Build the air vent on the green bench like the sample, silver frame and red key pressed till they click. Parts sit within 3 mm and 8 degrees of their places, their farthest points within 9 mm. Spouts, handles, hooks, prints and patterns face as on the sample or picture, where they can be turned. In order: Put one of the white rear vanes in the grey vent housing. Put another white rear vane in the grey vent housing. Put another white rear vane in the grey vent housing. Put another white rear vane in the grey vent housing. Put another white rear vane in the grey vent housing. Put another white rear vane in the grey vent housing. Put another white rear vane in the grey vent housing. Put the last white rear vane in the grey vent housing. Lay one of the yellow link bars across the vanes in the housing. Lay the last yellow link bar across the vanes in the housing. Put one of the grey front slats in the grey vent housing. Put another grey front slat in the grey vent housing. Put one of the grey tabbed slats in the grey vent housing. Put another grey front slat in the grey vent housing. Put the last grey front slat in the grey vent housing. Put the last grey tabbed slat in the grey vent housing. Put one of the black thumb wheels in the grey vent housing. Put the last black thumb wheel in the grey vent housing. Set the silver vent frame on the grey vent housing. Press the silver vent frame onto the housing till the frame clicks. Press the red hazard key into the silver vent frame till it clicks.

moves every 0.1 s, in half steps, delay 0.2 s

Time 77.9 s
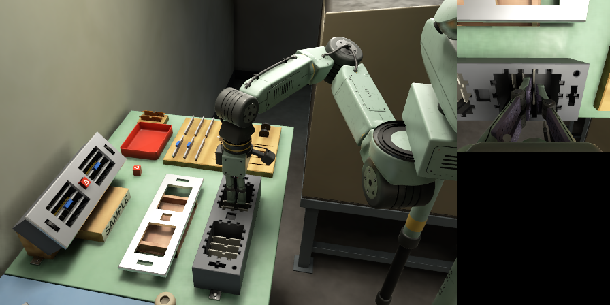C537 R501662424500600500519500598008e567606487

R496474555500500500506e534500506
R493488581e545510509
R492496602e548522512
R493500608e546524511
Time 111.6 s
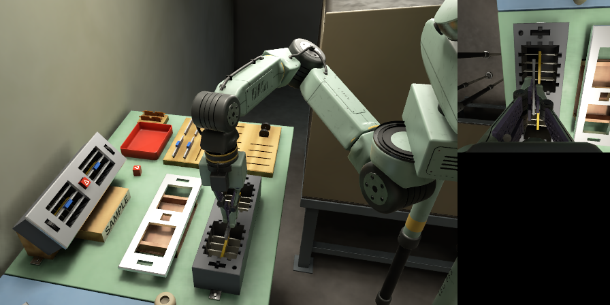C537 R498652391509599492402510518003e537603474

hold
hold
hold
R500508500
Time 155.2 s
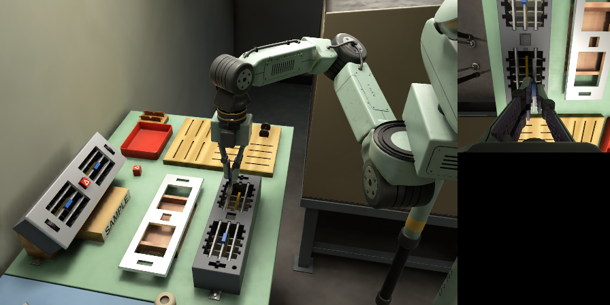C537 R500650424498600494402499519007e568604486

R501506497
R500502500498500501500
hold
hold
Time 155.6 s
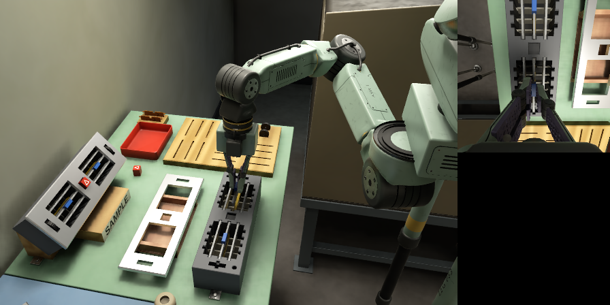C537 R501652422499600493402500519007e568605487

R500506500
R498512501
R499516503
R501516502502500499500
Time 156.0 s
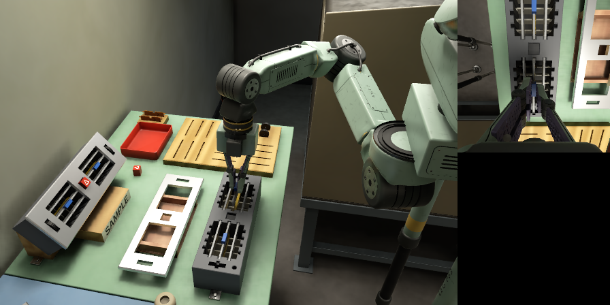C537 R501653422498600493402500519007e568606487

R499516498506500499500
R498514496513500498500e484478490
R498512496510500497500e486478489
R499510498506500499500
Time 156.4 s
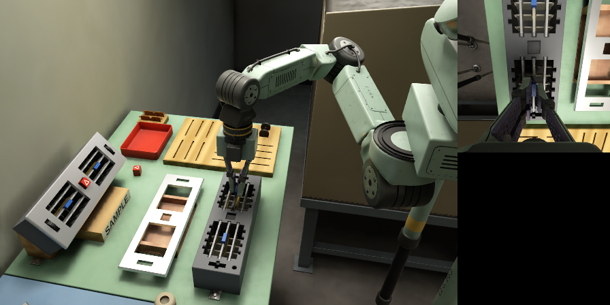C537 R501657422499600497402500519007e566605486

R500508500
R500506500500500500500
hold
hold
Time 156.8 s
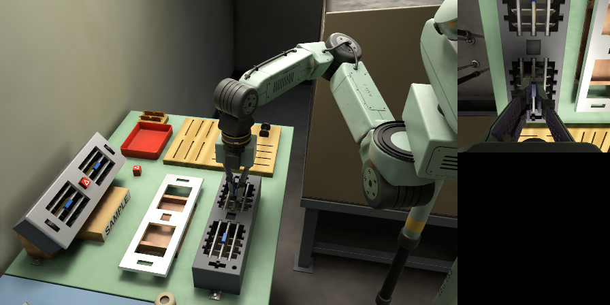C537 R501658422500600500402500519007e565604486

hold
R500500500500500500510
R500500500500500500508
hold
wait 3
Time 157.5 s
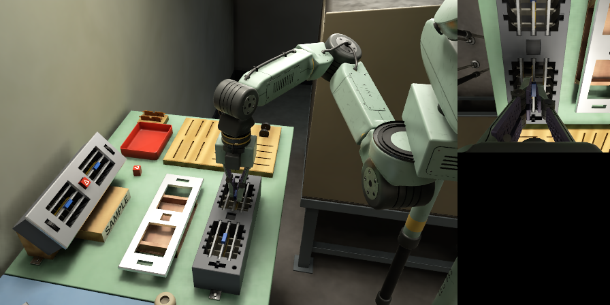C537 R501659422500600500402500519008e565604486

hold
hold
R500494500
R500482500
R504476513
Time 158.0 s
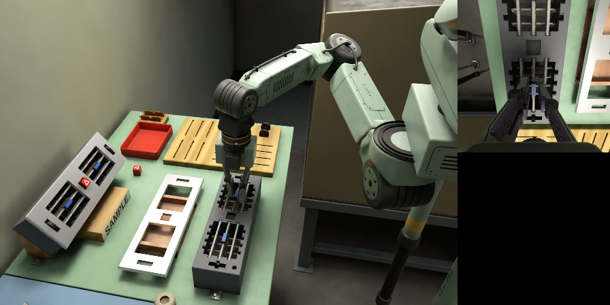C537 R501658422500600500402500519015e565604486

R511476537
R513482549500510500503e547502510
R511492546500524500500e545494505
R511498546500534500500e546492502
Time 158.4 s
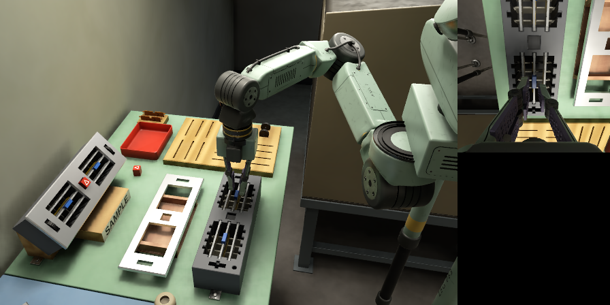C537 R503653428499600500402500522016e571604487

R514500551500538500500e550496502
R517500556500540500500e551496500
R516500561502542499500e551496500
R516500561502540499500e548498499
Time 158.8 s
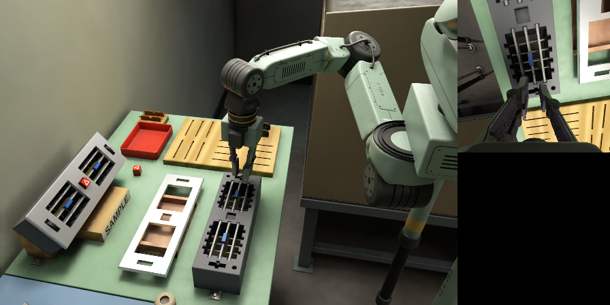C537 R505653437499600499410500543018e581603487

R516500559500538500500e547498497
R515500557500538500500e545498496
R516500559500540500500e541494493
R516500559500540500500e539494492
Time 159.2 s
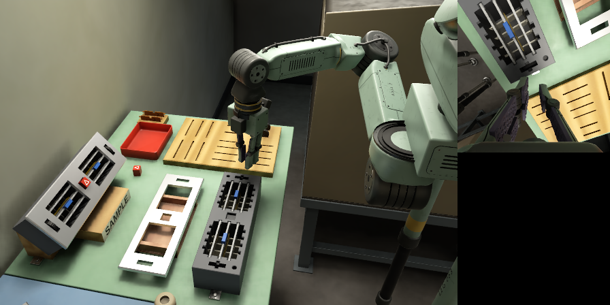C537 R508653450499600500426500567018e592603487

R516500561502540499500e539494492
R516500559502538499500e532498493
R516500559500540500500e531496491
R516500559500540500500e529494490
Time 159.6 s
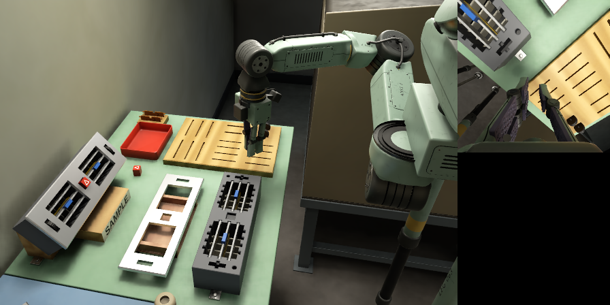C537 R512653463500600500449500586018e600602485

R516500559502538499500e525494492
R516500559502538499500e523494493
R515500557500538500500e521494492
R515500557500540500500e518494491
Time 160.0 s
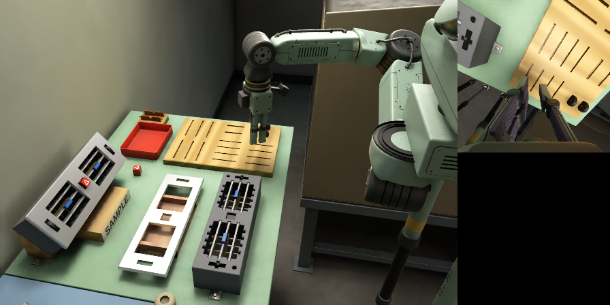C537 R515653475500600500475500597018e605601484

R516500555500540500500e516494492
R514502551502536499500e513504498
R514504551502534499500e508522507
R514516556500526500500e508536512
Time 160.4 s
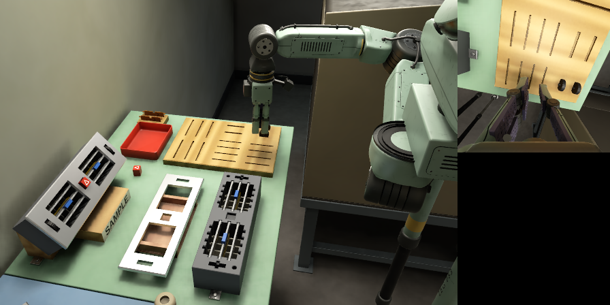C537 R518653487500600499504501600018e608601483

R516532565
R517540556
R510538533502500499500
R502526513
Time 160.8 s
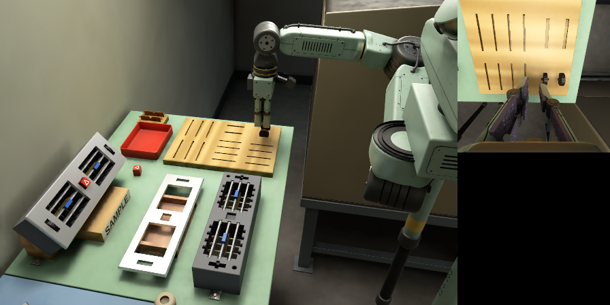C537 R522658499500600499519501598018e610608485

hold
hold
hold
hold
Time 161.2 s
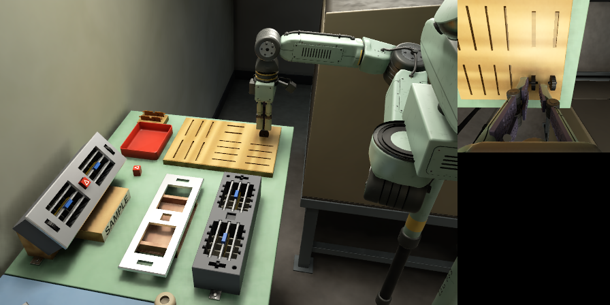C537 R522662502500600500519500598018e610610485

R499512498
R501522497
R502524499
R500518500
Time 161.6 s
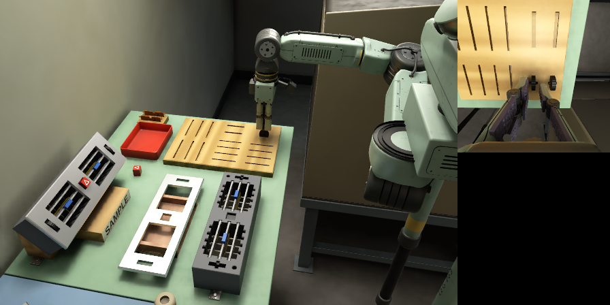C537 R522664502500600500519500598018e611611486

R500512500
R500506500
hold
R500500500
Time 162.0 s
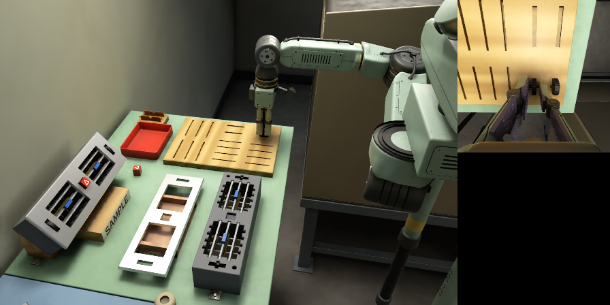C537 R522667502500600500519500598018e611613486

R500500500500500500482
hold
hold
hold
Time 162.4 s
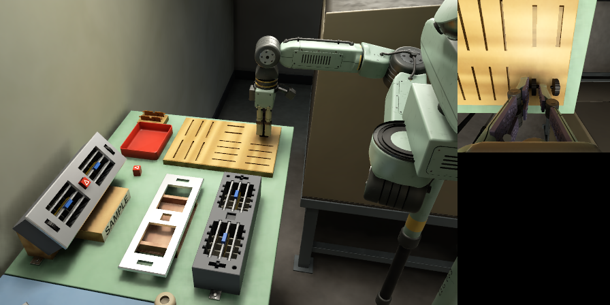C537 R522667502500600500519500598010e611613486

hold
hold
hold
hold
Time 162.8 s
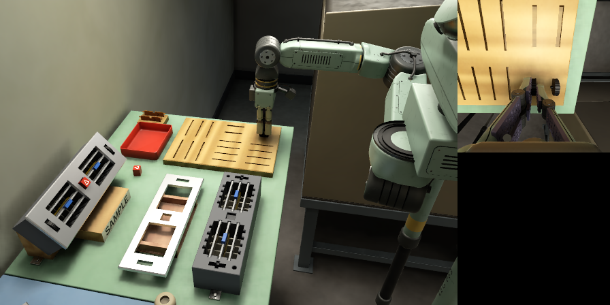C537 R522667502500600500519500598007e611613486

R500494500e501490497
R500480500e500484496
R500456496e499476494
R497432486e496468491
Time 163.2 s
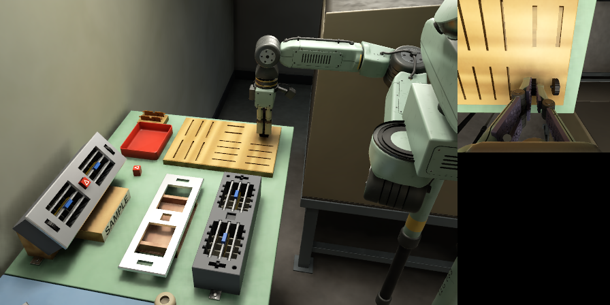C537 R522666502500600500519500598007e611611486

R491422464e490458489
R484430435e490460489
R477454411e485466492
R474478397e484472494
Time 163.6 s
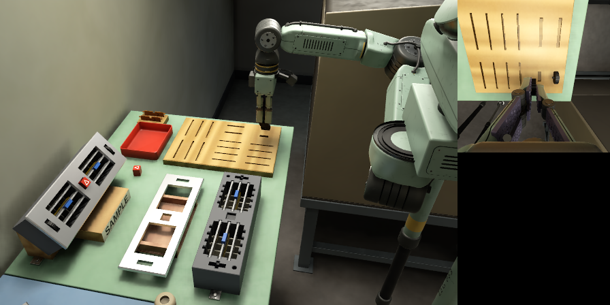C537 R520651494500600501519500598007e609603483

R472494389e477476498
R473500386e466496508
R473500386e452512517
R473502386e448502512
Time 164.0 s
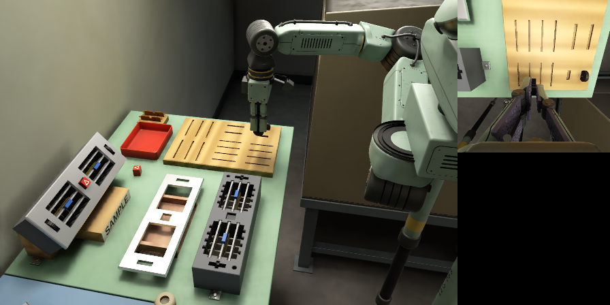C537 R515648472500600501519499598007e604599483

R471502387e439500512
R473500386498500501500e427504511
R474500388e420500506
R472500384e404506505
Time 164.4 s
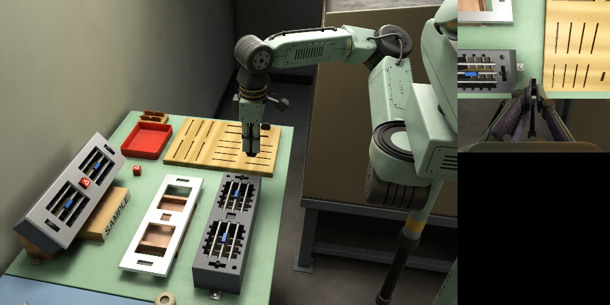C537 R509648448500600501519499598007e591599485

R471500387e399504498
R471502387e389510492
R472500389e392496479
R473500386e388498470
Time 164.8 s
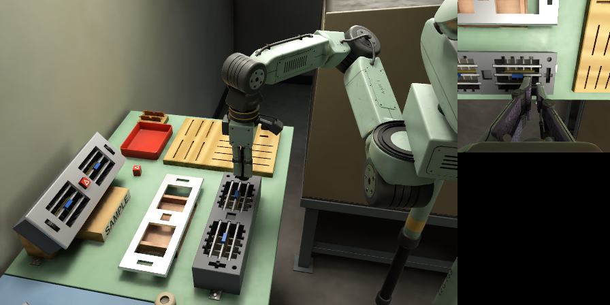C537 R503648422500600501519499598007e570599485

R472500384e385498461
R472500389e384510454
R472500389e386510444
R474502388e396500433
